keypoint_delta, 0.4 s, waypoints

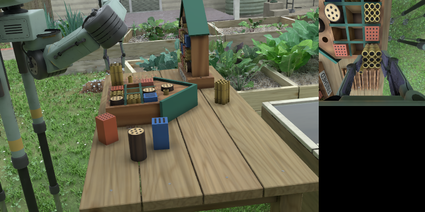R -199 328 1306, 0 100 0, -100 0 -9, 47. Base. Camera 505, -3 37 93, 100 7 0

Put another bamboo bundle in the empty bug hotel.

R499527501491499500510499502 B500500500
